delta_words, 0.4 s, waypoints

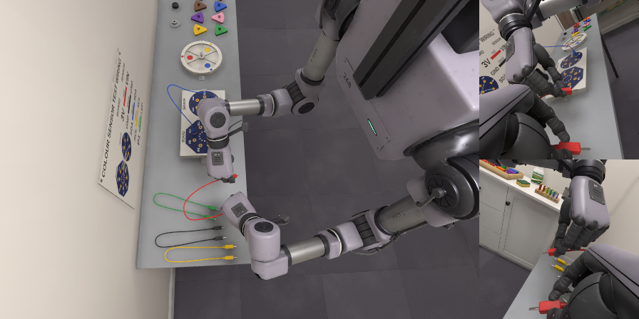R 19 855 291, 19 98 -2, 0 -2 -100, 0, tips 14 36 124, 21 57 125, 5 44 63, -12 42 56, -28 39 51. L 50 854 184, -1 100 8, 53 7 -84, 1, tips 15 -35 124, 21 -57 126, 5 -45 62, -12 -43 56, -28 -40 51. Base. Camera 1812, 5 92 38, 100 -6 0

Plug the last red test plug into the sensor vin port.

R up 2 away 13 tipnear 7 ccw 2 tipleft 17t503506498i499494498m500501499r500502499l500501500 L right 16 down 1 away 5 tipnear 5 cw 2 tipleft 18 close 1t502493499i499507498m500501501r500501501l500500501 B500500500
